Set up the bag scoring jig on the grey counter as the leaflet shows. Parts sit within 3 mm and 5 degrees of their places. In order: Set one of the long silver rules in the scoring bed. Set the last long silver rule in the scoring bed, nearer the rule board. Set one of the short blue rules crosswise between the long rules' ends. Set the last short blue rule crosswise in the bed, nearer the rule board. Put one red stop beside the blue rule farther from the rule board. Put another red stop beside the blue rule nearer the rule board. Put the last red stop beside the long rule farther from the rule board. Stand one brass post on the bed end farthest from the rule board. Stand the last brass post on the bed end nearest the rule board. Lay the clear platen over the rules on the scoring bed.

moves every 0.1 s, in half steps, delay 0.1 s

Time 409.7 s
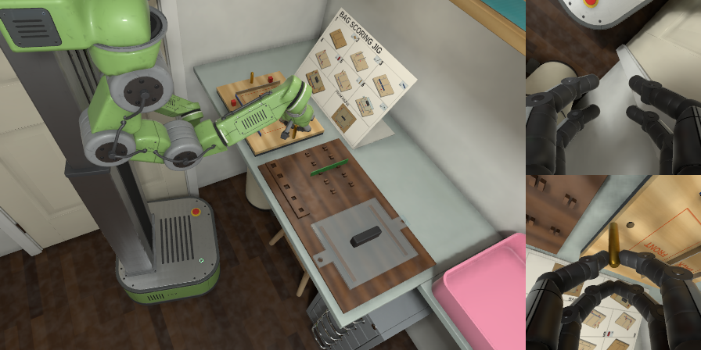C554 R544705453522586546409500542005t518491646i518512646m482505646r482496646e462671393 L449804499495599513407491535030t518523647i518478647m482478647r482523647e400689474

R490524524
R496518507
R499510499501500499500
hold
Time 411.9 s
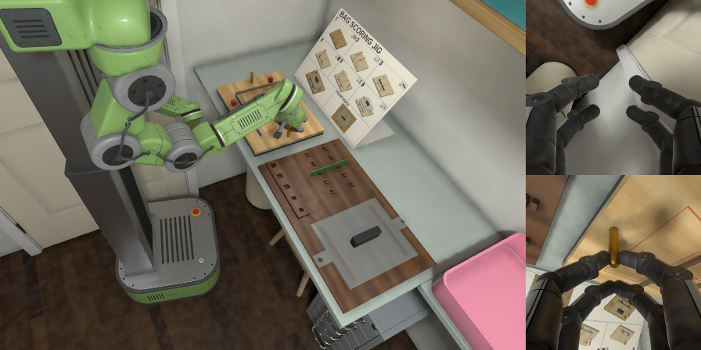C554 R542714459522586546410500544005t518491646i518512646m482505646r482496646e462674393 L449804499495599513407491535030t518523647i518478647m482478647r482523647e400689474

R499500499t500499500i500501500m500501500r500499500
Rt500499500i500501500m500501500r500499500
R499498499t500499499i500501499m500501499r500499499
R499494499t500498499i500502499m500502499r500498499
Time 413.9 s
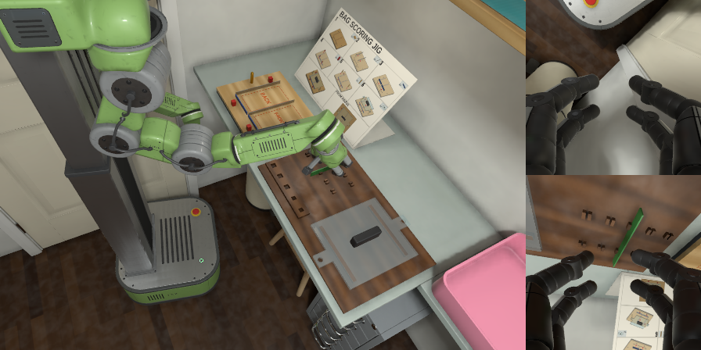C554 R567701408533588534430499572037t518473647i518527646m482527647r482473647e473668387 L449804499495599513407491535030t518523647i518478647m482478647r482523647e400688474

R548500399496526501500
R550500401496526501500
R549504402497524500500
R547508403497520500500
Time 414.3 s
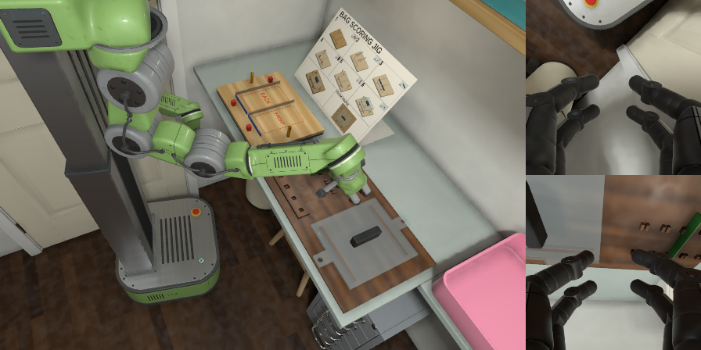C554 R578702386536589526444499583037t518473647i518527646m482527647r482473647e482665382 L449804499495599513407491535030t518523647i518478647m482478647r482523647e400689474

R544516412497516500500
R537524425497512500500
R525536446
R514540469499504499500
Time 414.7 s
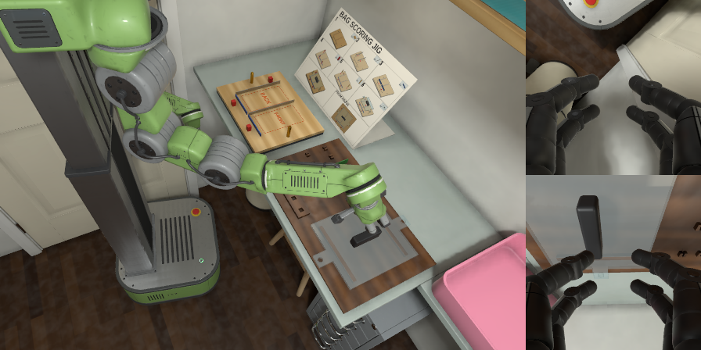C554 R588705367538590521454499589037t518473647i518527646m482527647r482473647e492663375 L449804499495599513407491535030t518523647i518478647m482478647r482523647e400688474

R506534489
R501524499
R497512503
hold
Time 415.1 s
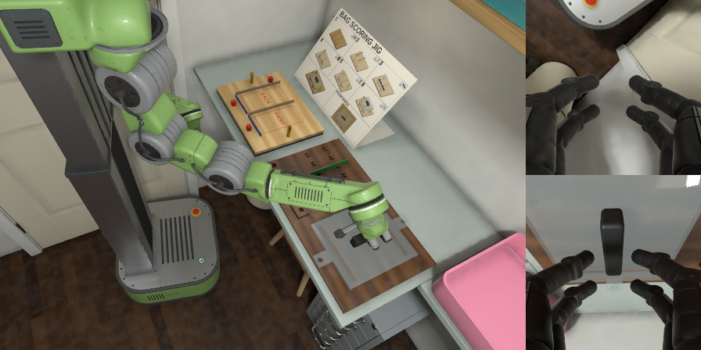C554 R590713362538590520456499590037t518473647i518527646m482527647r482473647e493665373 L449804499495599513407491535030t518523647i518478647m482478647r482523647e399688474

R499500501
hold
hold
R497504500
R499510501
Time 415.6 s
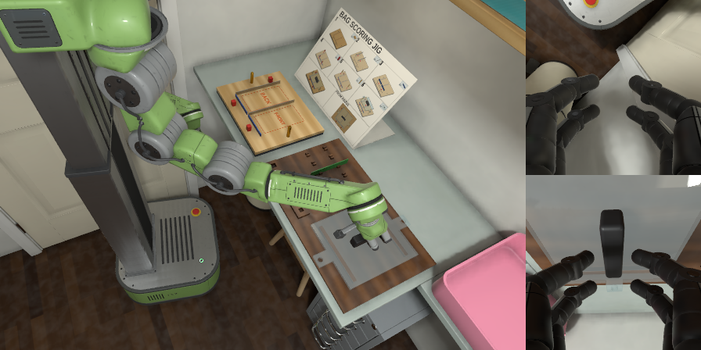C554 R591713362539590520456499590037t518473647i518527646m482527647r482473647e493665373 L449804499495599513407491535030t518523647i518478647m482478647r482523647e400689474

R499518501
R499524501
R497528500
R497526500t500503500i500497500m500497500r500503500
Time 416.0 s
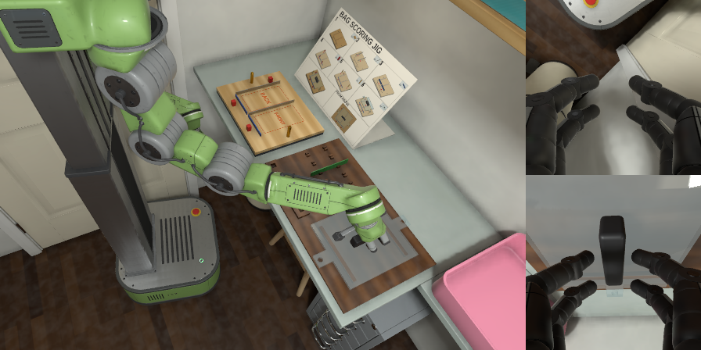C554 R591717362539590520456499590037t518473647i518527646m482527647r482473647e493666373 L449804499495599513407491535030t518523647i518478647m482478647r482523647e400689474

R497516500t500505500i500495500m500495500r500505500
R497510503t500505500m500495500r500505500
Rt500505500i500495500m500495500r500505500
Rt500505500i500495500m500495500r500505500
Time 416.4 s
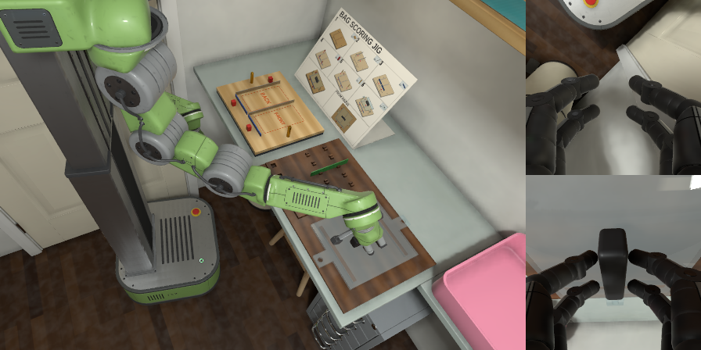C554 R591722362539590520456499590029t518478647i518523646m482523647r482477647e493668373 L449804499495599513407491535030t518523647i518478647m482478647r482523647e400688474

R497498500t500505500i500495500m500495500r500505500
Rt500499500i500495500m500495500r500505500
Rt500502499i500499499m500498499r500502499
Rt500510496i500486495m500486494r500513495
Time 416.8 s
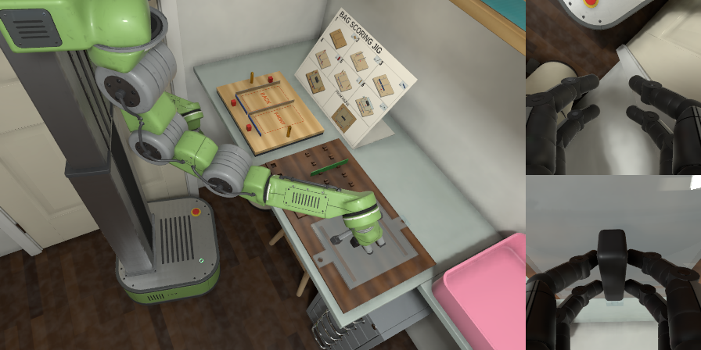C554 R591722362539590520456499590021t518481647i518518647m482518647r482481647e493668373 L449804499495599513407491535030t518523647i518478647m482478647r482523647e400689474

Rt500520492i500474488m500474488r500526488
Rt500524489i500467483m500467483r500533483
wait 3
R496496501
hold
hold
R497494500
hold
R497488500499500499500
R497478500
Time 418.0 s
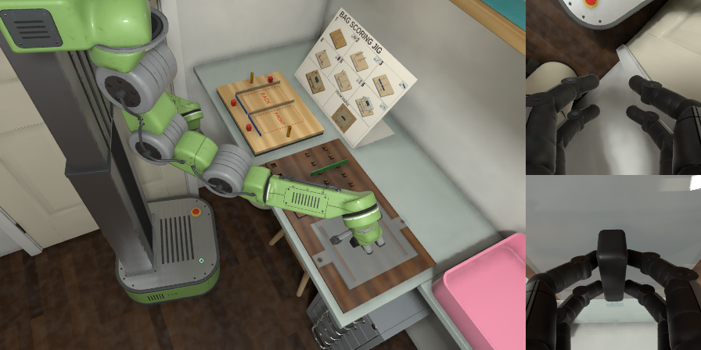C554 R590722362538590520456499590017t518483646i518517646m482517646r482483646e493668373 L449804499495599513407491535030t518523647i518478647m482478647r482523647e399688474

R497458503
R496438507
R490424516
R483428528
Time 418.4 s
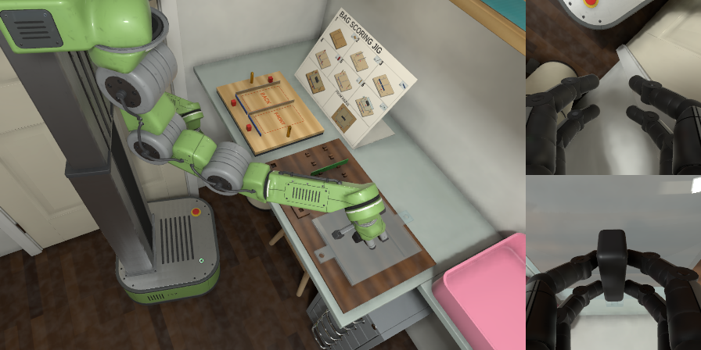C554 R590713363539590519456500590017t518483646i518517646m482517646r482483646e492666374 L449804499495599513407491535030t518523647i518478647m482478647r482523647e399688474

R476438541500498500500
R471448553501496501500
R465456564501490501500
R458466574500482500500
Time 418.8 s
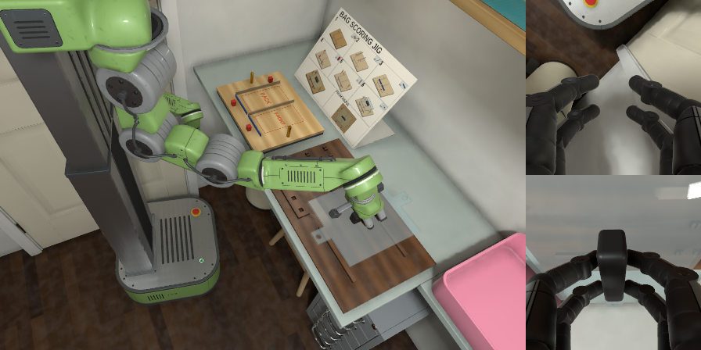C554 R585702372538590520454500589017t518483646i518517646m482517646r482483646e489663377 L449804499495599513407491535030t518523647i518478647m482478647r482523647e399688474

R454476584500476500500
R451484590501468501500
R451490590501464501500
R451494587501462501500
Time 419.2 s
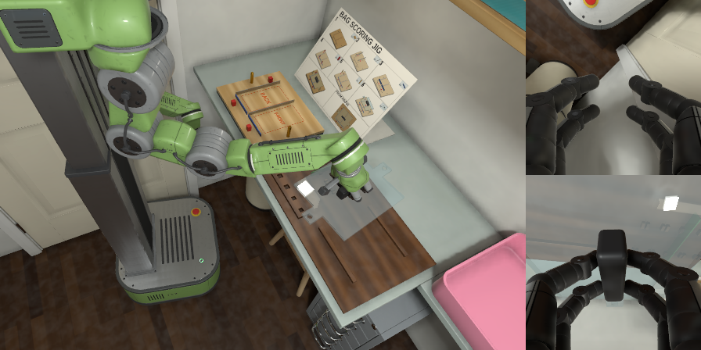C554 R576698390534590527438500578017t518483646i518517646m482517646r482483646e482664382 L449804499495599513407491535030t518523647i518478647m482478647r482523647e399688474

R453496585501460501500
R454496584501460501500
R454496584501462501500
R456496585501462499500
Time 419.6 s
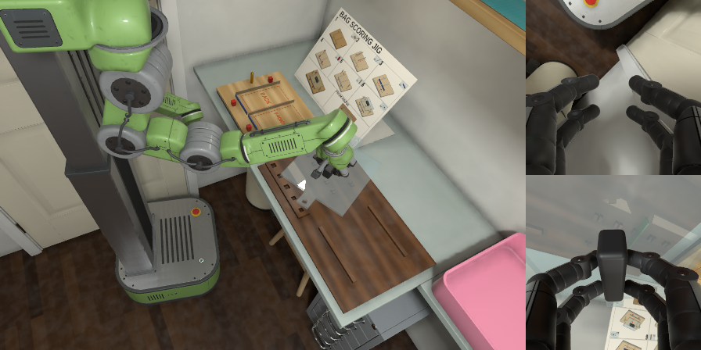C554 R566698408525590535419500558017t518483646i518517646m482517646r482483646e477664386 L449804499495599513407491535030t518523647i518478647m482478647r482523647e400689474

R456496585501460499500
R453496585501460501500
R453494585501462501500
R454496584501462501500
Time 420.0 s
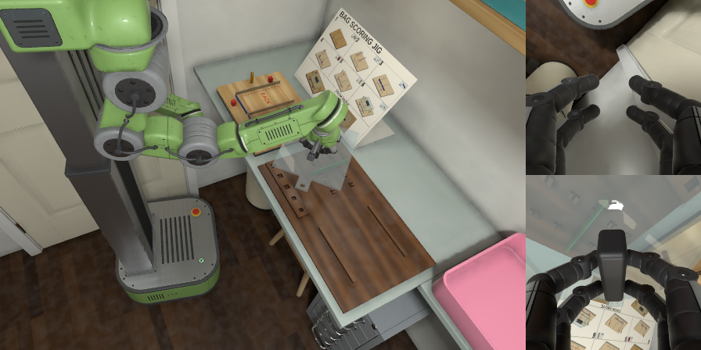C554 R556698427514590541406500533017t518483646i518517646m482517646r482483646e475664390 L449804499495599513407491535030t518523647i518478647m482478647r482523647e400689474

R456496585501462501500
R456496585500462500500
R456496582500462500500
R454496584501462501500
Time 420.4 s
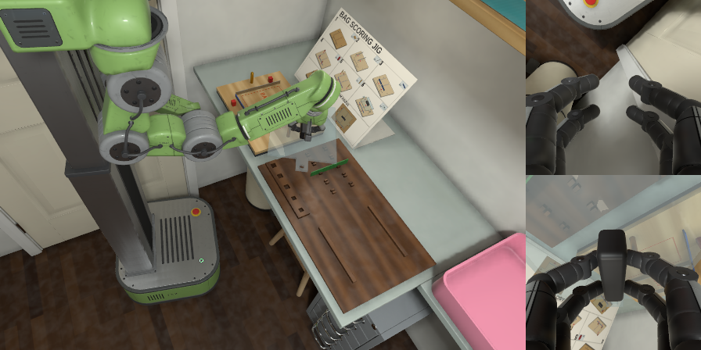C554 R548698443504590543400500509017t518483646i518517646m482517646r482483646e475664395 L449804499495599513407491535030t518523647i518478647m482478647r482523647e400689474

R457494584503462500500
R456496582503462500500
R454498584501462501500
R451498590500464500500
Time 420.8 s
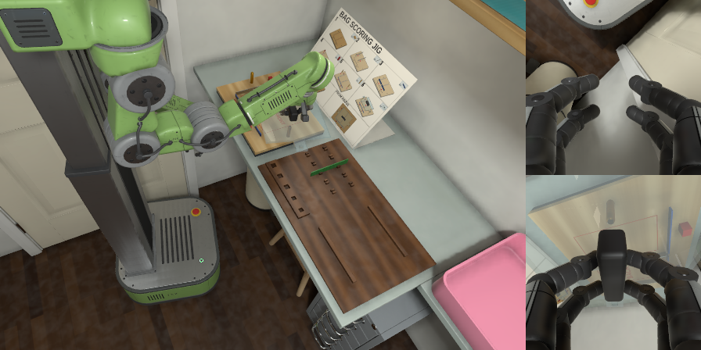C554 R537698463490590542403499477017t518483646i518517646m482517646r482483646e478662401 L449804499495599513407491535030t518523647i518478647m482478647r482523647e400689474

R451502592501470499500
R453508588503478500500
R458516574503484500500
R467522557501492499500
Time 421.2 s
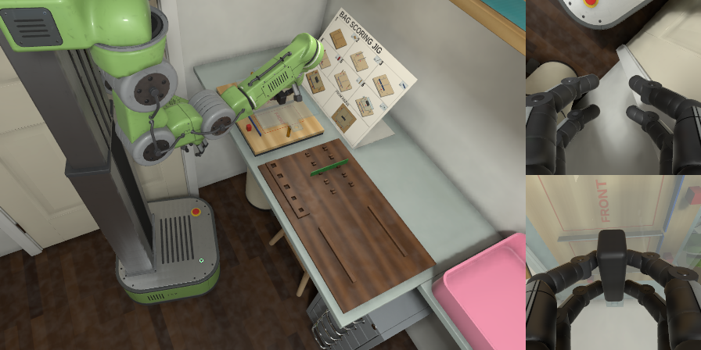C554 R527700483481590539409499458017t518483646i518517646m482517646r482483646e480661410 L449804499495599513407491535030t518523647i518478647m482478647r482523647e399689474

R479526533
R492522511
R499512499
hold
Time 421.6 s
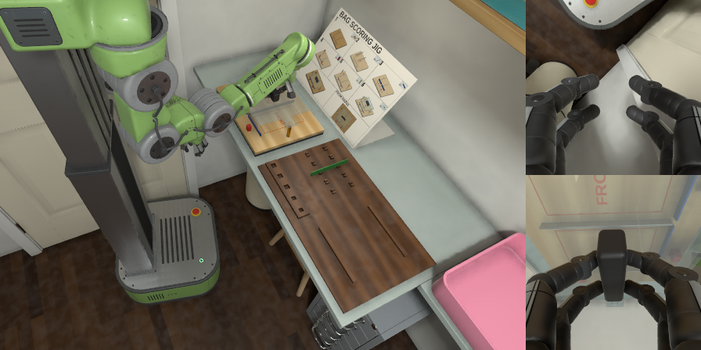C554 R523706489480590538410499456017t518483646i518517646m482517646r482483646e480663414 L449804499495599513407491535030t518523647i518478647m482478647r482523647e399688474

R499496496500500500500
R499496499
R499496499
hold
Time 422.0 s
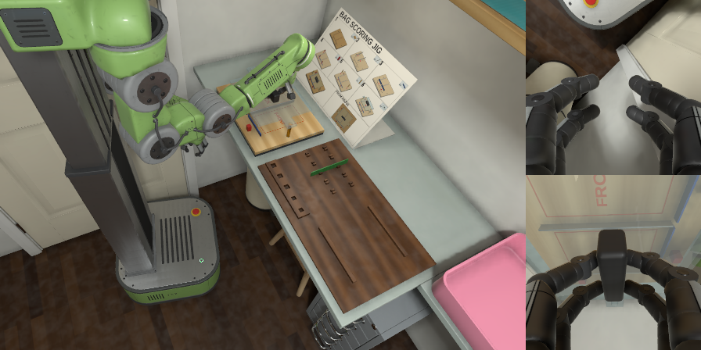C554 R524706489480590538410499456017t518483646i518517646m482517646r482483646e480664414 L449804499495599513407491535030t518523647i518478647m482478647r482523647e399688474

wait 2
R499496496
hold
R499496496
hold
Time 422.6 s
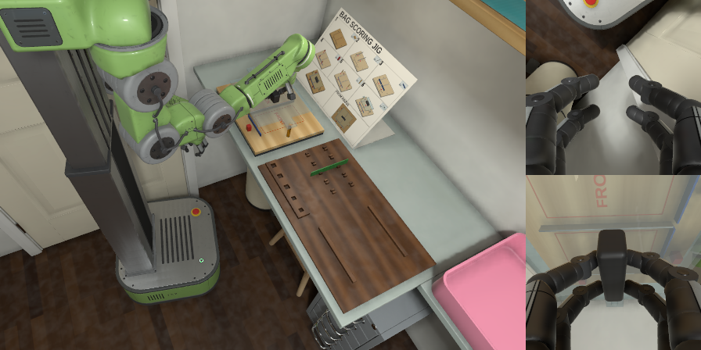C554 R524707489480590538410499456017t518483646i518517646m482517646r482483646e480664414 L449804499495599513407491535030t518523647i518478647m482478647r482523647e399688474

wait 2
R497496497501500499500
R497498497
R499500499
R499504499
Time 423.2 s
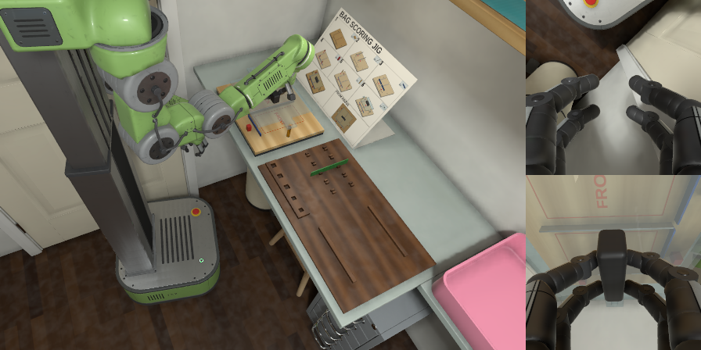C554 R524707489481590539410500456017t518483646i518517646m482517646r482483646e479664414 L449804499495599513407491535030t518523647i518478647m482478647r482523647e399689474

R499506499
R497506497
R497504497
R497506497t500523488m500469484
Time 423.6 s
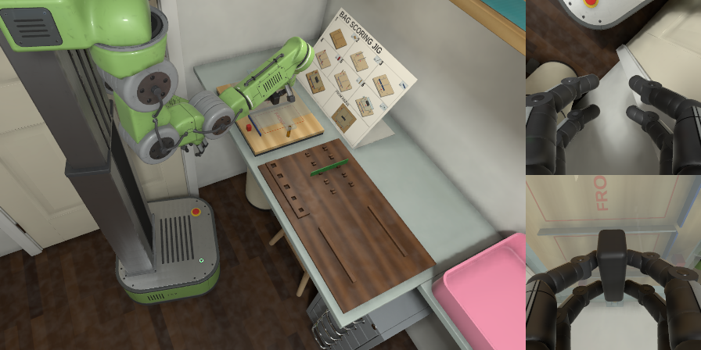C554 R524709489481590539410500456017t518483646i518517646m482517646r482483646e479665414 L449804499495599513407491535030t518523647i518478647m482478647r482523647e400689474

R497506497
R499506499
R499506499
R499506496
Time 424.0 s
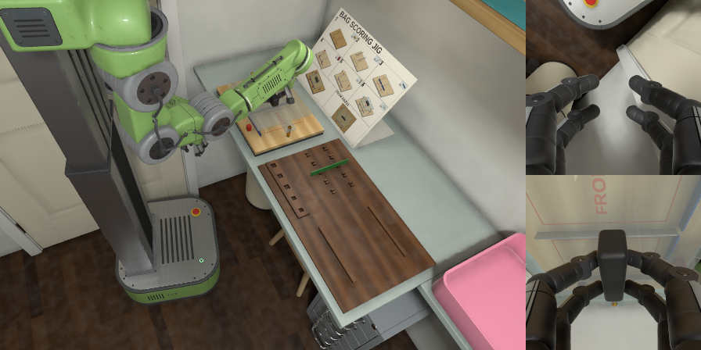C554 R524711489481590539410500456017t518483646i518517646m482517646r482483646e479666413 L449804499495599513407491535030t518523647i518478647m482478647r482523647e399688474

R499506496
R499504499
R499504499
R497506497
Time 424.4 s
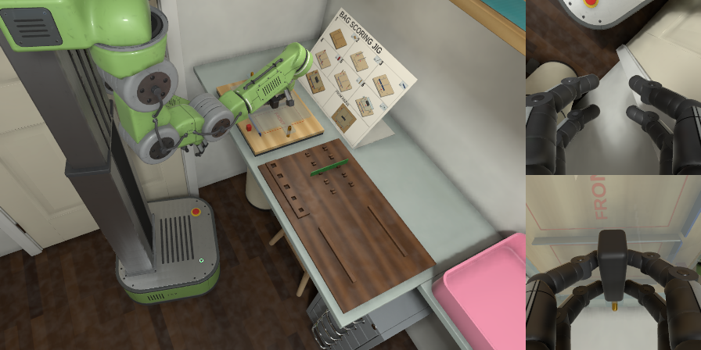C554 R524713489481590539410500456017t518483646i518517646m482517646r482483646e479667413 L449804499495599513407491535030t518523647i518478647m482478647r482523647e400689474

R497506497
R497506497
R499504499
R500504497
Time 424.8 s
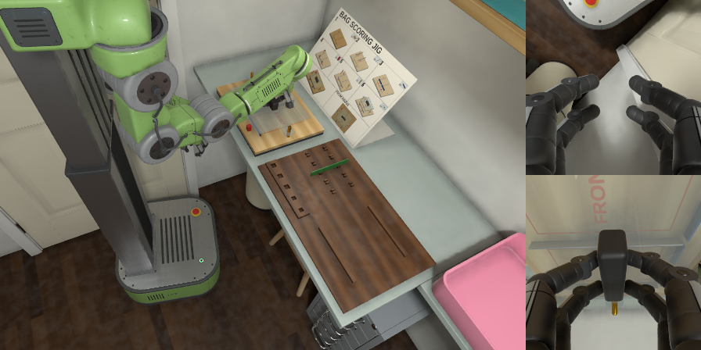C554 R524716489481590539410500456017t518483646i518517646m482517646r482483646e479668413 L449804499495599513407491535030t518523647i518478647m482478647r482523647e400689474

hold
R497498497
hold
hold
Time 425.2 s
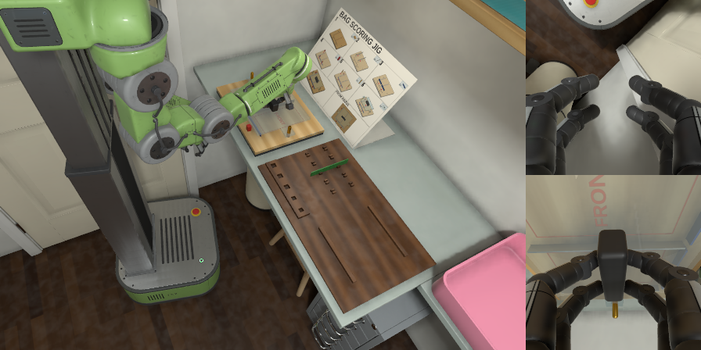C554 R524717489481590539410500456017t518483646i518517646m482517646r482483646e479668413 L449804499495599513407491535030t518523647i518478647m482478647r482523647e400689474

R499498499t500518492i500475488m500476489r500525488
R499500499t500506498i500491497m500491497r500509497
Rt500499500i500501500m500501500r500499500
Rt500499500i500501500m500501500r500499500
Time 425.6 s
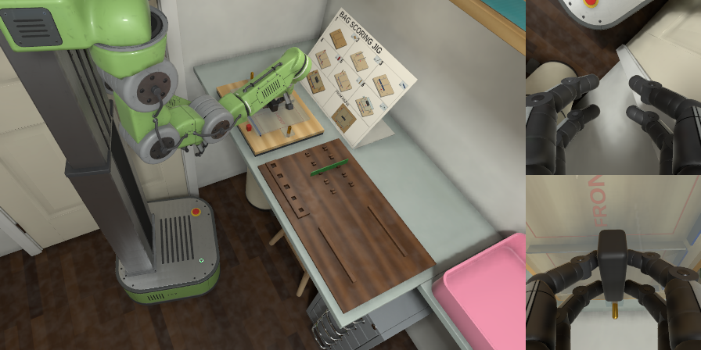C554 R524717489481590539410500456018t518483646i518517646m482517646r482483646e479668413 L449804499495599513407491535030t518523647i518478647m482478647r482523647e399688474

Rt500499500i500501500m500501500r500499500
R497494497t500498500i500501500m500501500r500498500
R497486497499500499500t500494500i500506500m500506500r500494500
R499476496t500492500i500507500m500507500r500493500
R499462496t500495500m500506500
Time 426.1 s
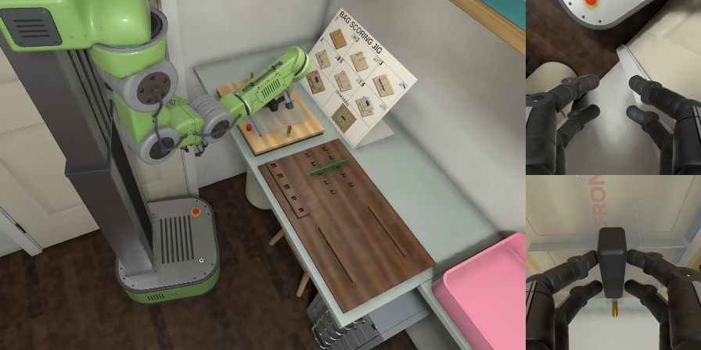C554 R524716489481590539410500456026t518478646i518521646m482521646r482479647e479668413 L449804499495599513407491535030t518523647i518478647m482478647r482523647e400689474

R503452491
R511454477501506501500
R521462459503514500500i500501500m500501500
R525470446504524501500
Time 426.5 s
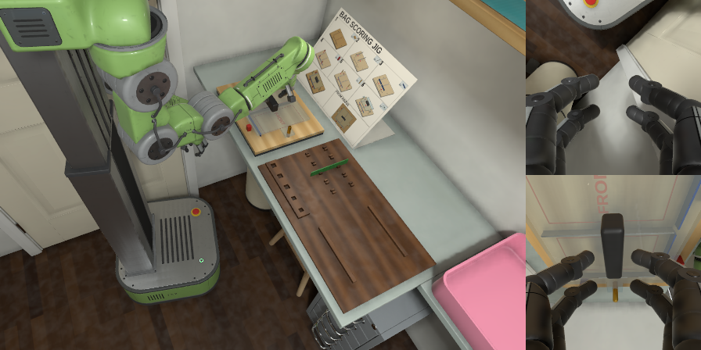C554 R525707487482590539410501457037t518473646i518526647m482526647r482473647e479665412 L449804499495599513407491535030t518523647i518478647m482478647r482523647e400689474

R525474443504530501500
R526480442506534500500
R528484443506536500500
R528486443506536500500e477514466
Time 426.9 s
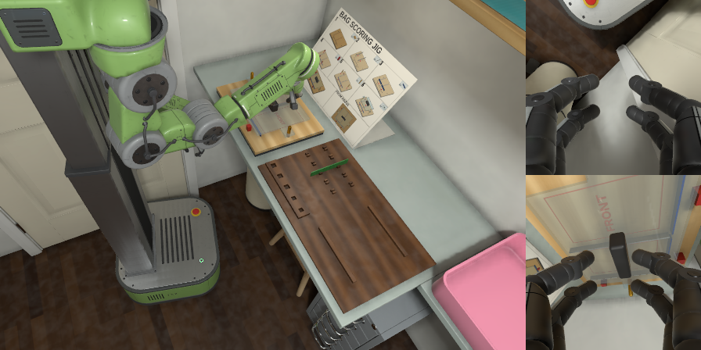C554 R531701475491589545403502477037t518473646i518527647m482527647r482473647e475665405 L449804499495599513407491535030t518523647i518478647m482478647r482523647e400689474

R528488443506534500500e478512471
R528488443506534500500e477510472
R528488443504536501500e477506475
R528490443503536500500e479506476
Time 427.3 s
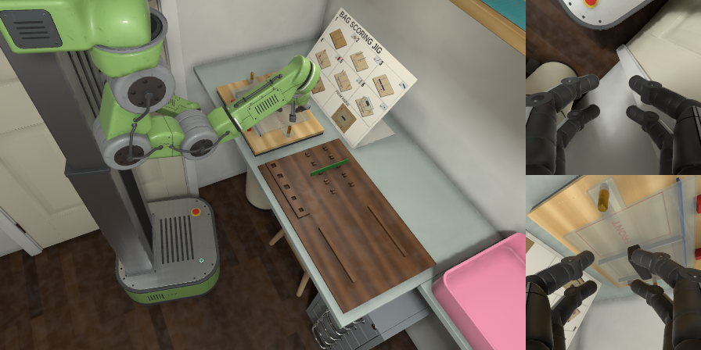C554 R538698463504586550400502504037t518473646i518527647m482527647r482473647e471668398 L449804499495599513407491535030t518523647i518478647m482478647r482523647e399689474

R528492443504534499500e479506479
R528492443506534500500e480506480
R528492443506532500500e484504485
R526492447503524500500e491502486
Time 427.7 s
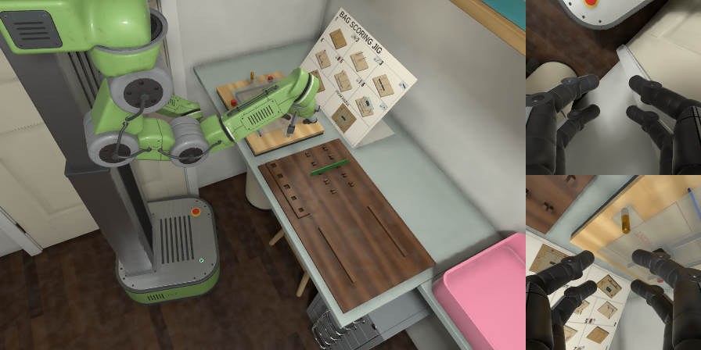C554 R544697451517584551404501530037t518473646i518527647m482527647r482473647e466669393 L449804499495599513407491535030t518523647i518478647m482478647r482523647e399689474

R525492452501516499500e498500490
R521496464500510500500e503498494
R513498479e504498496
R504498490e503500497
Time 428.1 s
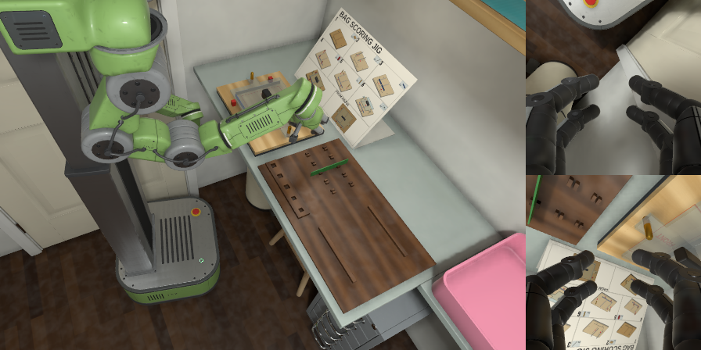C554 R550695441524583550409500542037t518473646i518527647m482527647r482473647e465669391 L449804499495599513407491535030t518523647i518478647m482478647r482523647e399689474

Re500500497
hold
hold
hold
hold
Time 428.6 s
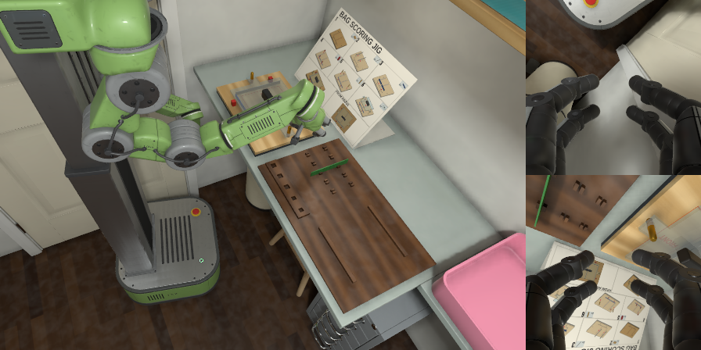C554 R551695440524584550410500543037t518473646i518527647m482527647r482473647e466669391 L449804499495599513407491535030t518523647i518478647m482478647r482523647e399689474

R500500500
R500500503
hold
hold
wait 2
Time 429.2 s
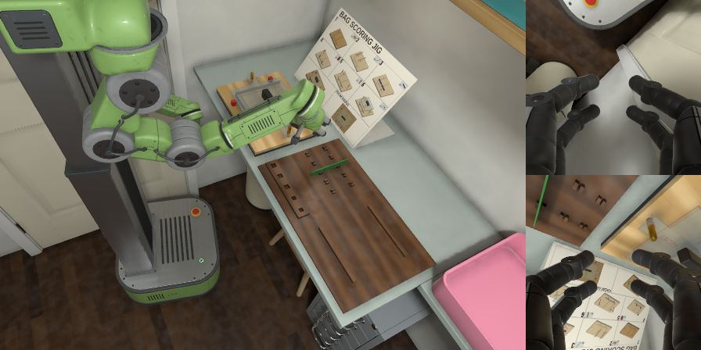C554 R551695440524584549410500543037t518473646i518527647m482527647r482473647e466669391 L449804499495599513407491535030t518523647i518478647m482478647r482523647e399689474

hold
hold
hold
hold
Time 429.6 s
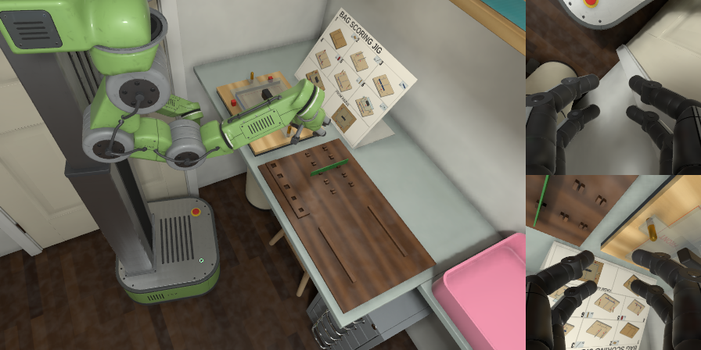C554 R551695440524584549410500543037t518473646i518527647m482527647r482473647e466669391 L449804499495599513407491535030t518523647i518478647m482478647r482523647e399689474

hold
hold
hold
hold
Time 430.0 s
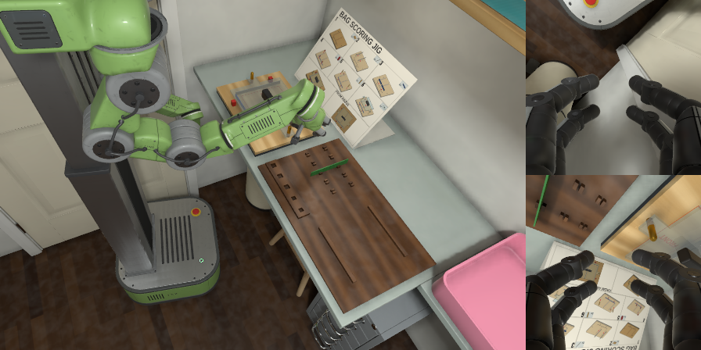C554 R551695440524584549410500543037t518473646i518527647m482527647r482473647e466669391 L449804499495599513407491535030t518523647i518478647m482478647r482523647e399689474

done
